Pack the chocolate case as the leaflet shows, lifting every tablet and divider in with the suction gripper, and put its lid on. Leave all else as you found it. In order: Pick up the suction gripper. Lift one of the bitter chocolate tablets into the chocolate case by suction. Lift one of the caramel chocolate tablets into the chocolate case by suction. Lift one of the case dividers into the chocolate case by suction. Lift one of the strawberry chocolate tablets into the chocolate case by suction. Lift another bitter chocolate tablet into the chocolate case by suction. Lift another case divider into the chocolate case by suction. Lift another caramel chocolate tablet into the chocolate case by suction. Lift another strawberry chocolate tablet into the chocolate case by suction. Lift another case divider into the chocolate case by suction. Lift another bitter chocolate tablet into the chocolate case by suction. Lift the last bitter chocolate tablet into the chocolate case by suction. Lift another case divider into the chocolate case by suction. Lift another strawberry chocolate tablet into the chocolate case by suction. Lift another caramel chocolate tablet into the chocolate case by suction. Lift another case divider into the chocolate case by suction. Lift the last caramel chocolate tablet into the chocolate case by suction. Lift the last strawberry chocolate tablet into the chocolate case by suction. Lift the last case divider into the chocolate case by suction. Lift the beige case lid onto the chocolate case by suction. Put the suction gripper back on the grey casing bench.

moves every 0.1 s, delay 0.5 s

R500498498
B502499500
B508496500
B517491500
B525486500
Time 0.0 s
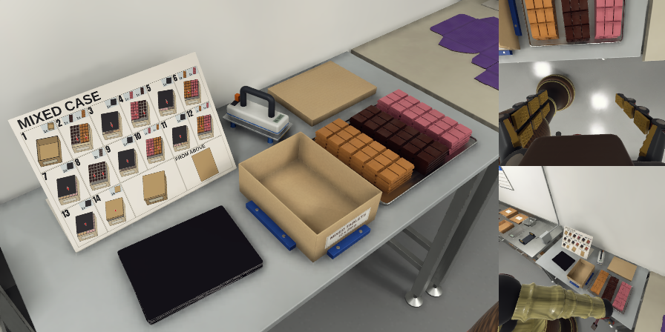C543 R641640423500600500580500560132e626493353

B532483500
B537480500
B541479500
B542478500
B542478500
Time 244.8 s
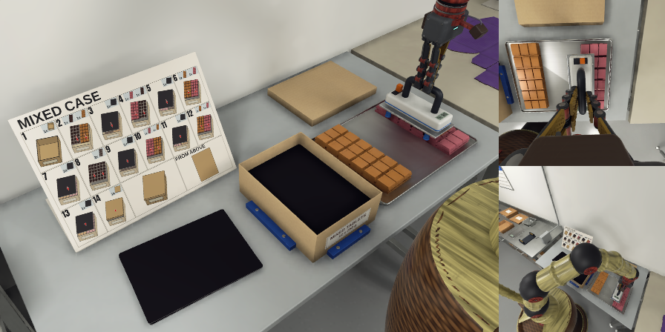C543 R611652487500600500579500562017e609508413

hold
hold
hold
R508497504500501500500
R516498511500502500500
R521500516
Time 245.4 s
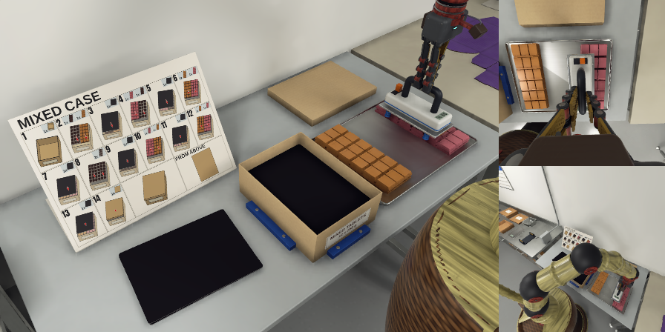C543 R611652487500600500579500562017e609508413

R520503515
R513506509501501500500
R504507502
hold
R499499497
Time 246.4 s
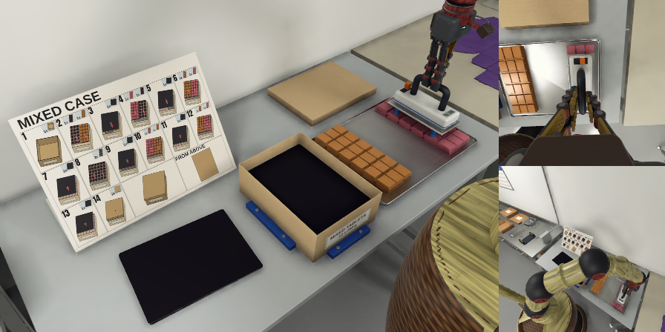C543 R619655494500600500580500560017e613513418

hold
hold
hold
hold
hold
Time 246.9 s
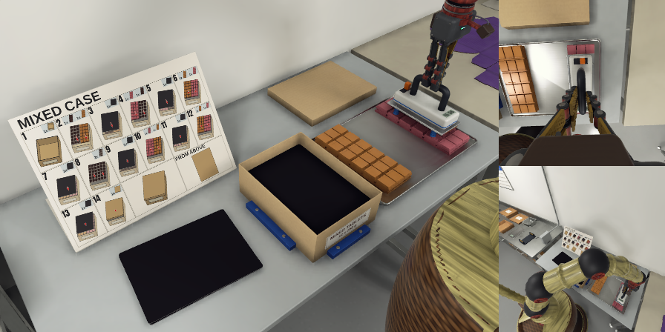C543 R619655494500600500580500560017e613513418

R500498498500500500515
hold
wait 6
R497499502501500501500
R488501513503500502500
R478503524506500504500
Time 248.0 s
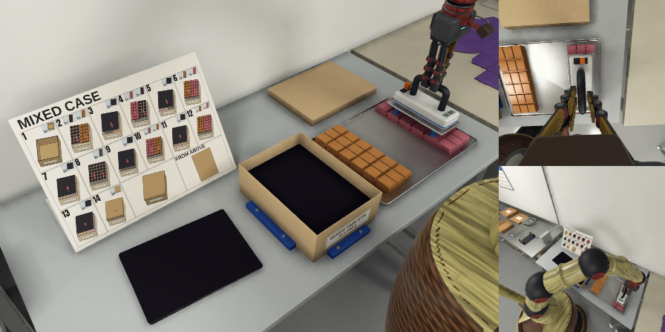C543 R619655494500600500580500560030e613513418

R472506530507500505500
R473507527507500505500
R477508517506500504500
R482508508
R489508500
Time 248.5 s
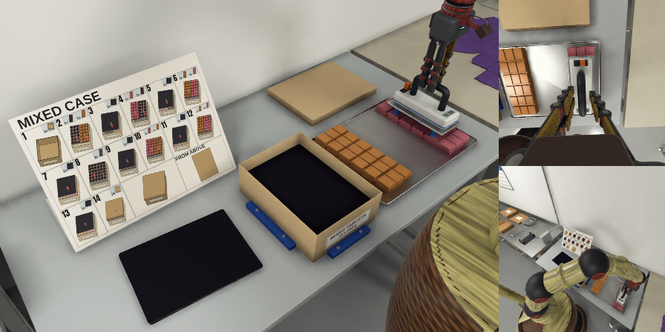C543 R617656496499600501580500560032e612513419

R495507498
R497504496
R495501495
R493501493
R493500493
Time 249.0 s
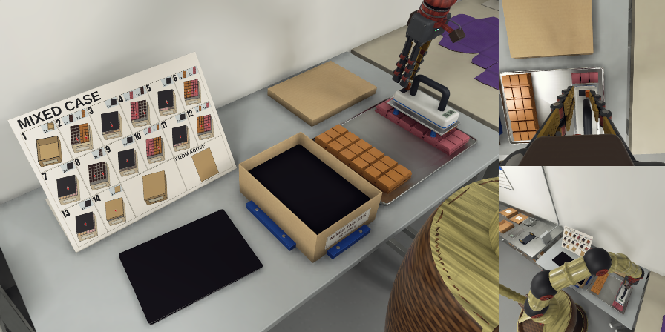C543 R604661507492599511580500560032e608519424

R496495496
R501491499
R511489504
R519490504
R524490495498500499500
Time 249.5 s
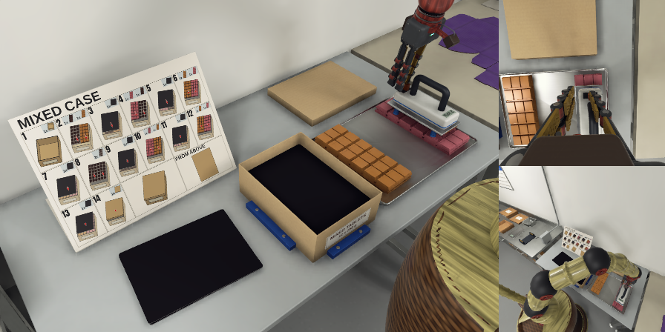C543 R603662506492599511580499560032e607519424

R524490483495500497500
R523490473494500495500
R521491470494500495500
R517493474494500495500
R512494481
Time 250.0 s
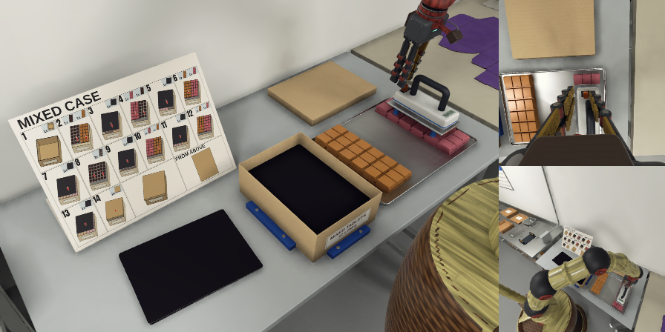C543 R605659507492599511580500560032e609518423

R506496491497500498500
R502498496
hold
hold
R499498498501500500477
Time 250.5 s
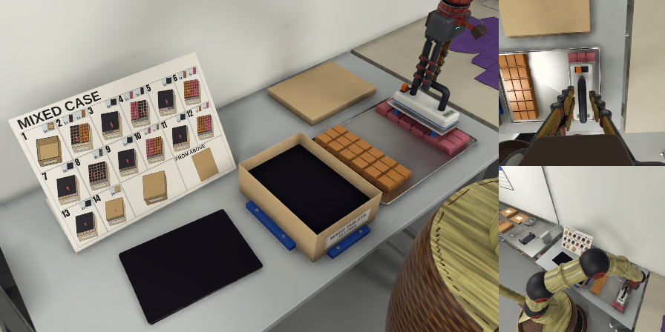C543 R617656495499600502580500560032e612513419

hold
R500498498
hold
hold
hold
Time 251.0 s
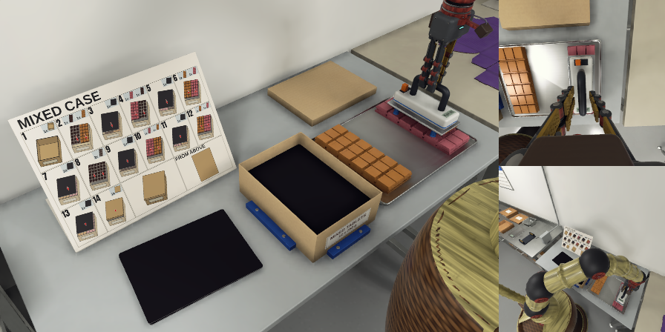C543 R618655494500600500580500560032e613513419

hold
hold
hold
hold
hold
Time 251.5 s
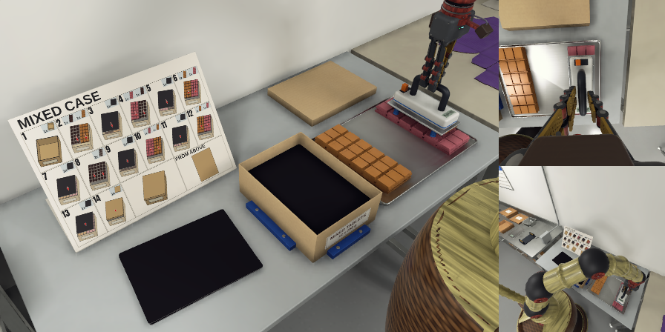C543 R618655494500600500580500560021e613513419

R499492498
R497483496
R489471491
R479463483
R468464473
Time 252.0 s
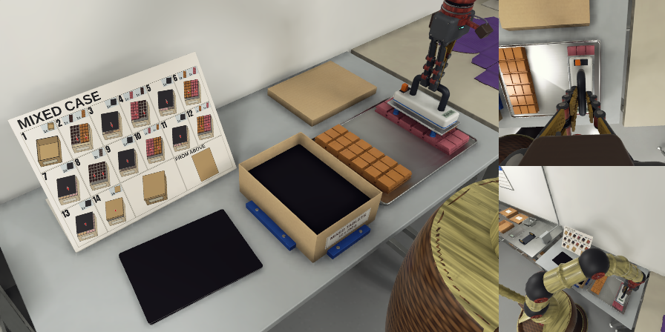C543 R618655494500600500580500560017e613513419

R461472467
R458481464
R457487465
R457489465
R456489464
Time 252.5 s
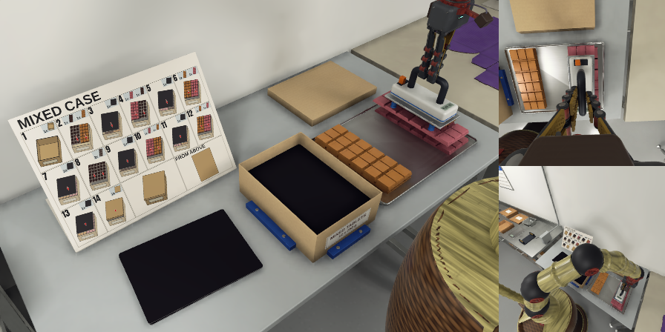C543 R613646490500600501580500560017e610507413

R456489463
R456488463
R457488463
R457488464
R456489464
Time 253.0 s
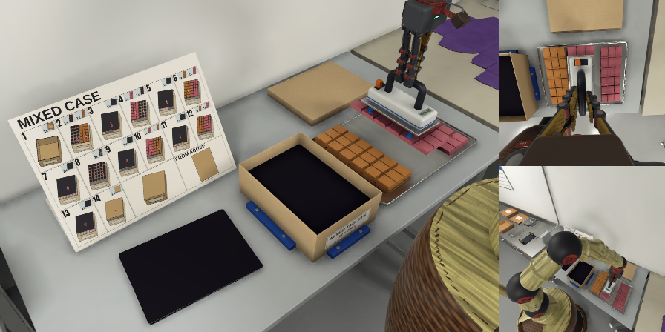C543 R589639470500600501580499560017e599495396

R456489464
R456489463
R457488463500499501500
R458487463501499501500
R459487462501500502500
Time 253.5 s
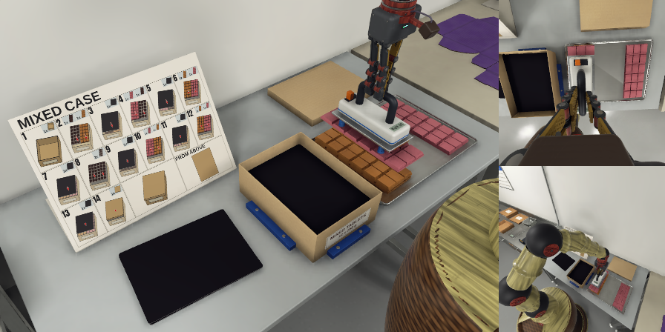C543 R569635454500600501580499560017e593490386

R458487462501500502500
R458488462501500502500
R460491465501500502500
R463496467501500502500
R473502474501499502500
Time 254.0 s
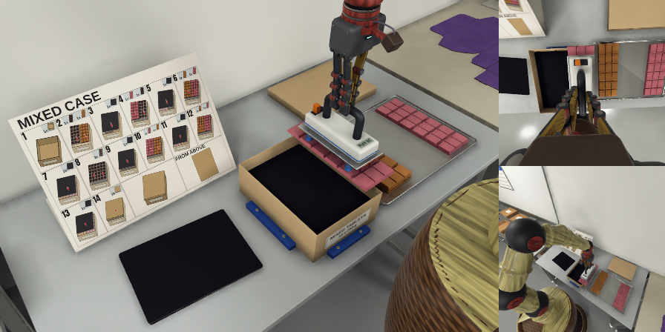C543 R548631436500600502580499560017e587486373

R484507483502499502500
R495507492501500502500
R499502498
hold
R501497501
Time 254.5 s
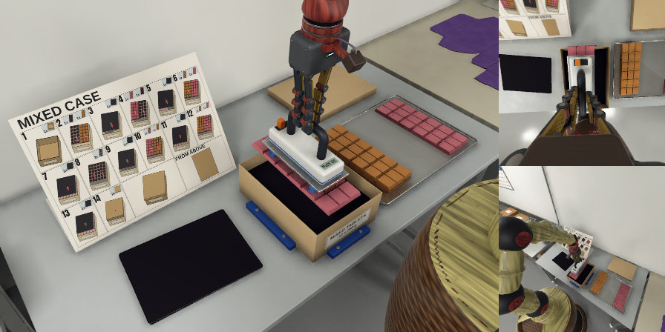C543 R526628416497600505580499560017e582484363

hold
hold
hold
hold
hold
